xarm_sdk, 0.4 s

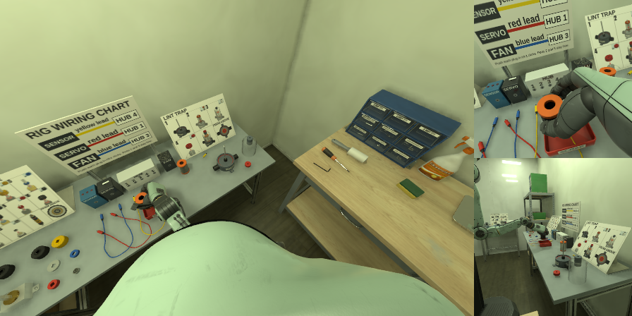R 546 294 125, 16 70 -69, 98 -22 0, 49, tips 19 19 149, 30 87 150, 8 89 150, -13 51 67. Camera 100 -24 867, 57 -20 -80, -33 -94 0
arm.set_servo_cartesian([545.7, 294.4, 124.9, 179.6, -46.0, 77.6])
arm.set_gripper_position(365)
arm.move_thumb(19.2, 19.3, 148.8)
arm.move_index(30.5, 86.6, 149.8)
arm.move_middle(8.2, 89.1, 150.3)
arm.move_ring(-13.4, 51.2, 67.1)

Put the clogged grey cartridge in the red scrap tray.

arm.set_servo_cartesian([546.5, 294.1, 86.5, 180.3, -46.1, 76.6])
arm.set_gripper_position(256)
arm.move_thumb(20.6, 31.7, 146.6)
arm.move_index(29.8, 81.1, 148.8)
arm.move_middle(8.1, 82.2, 148.8)
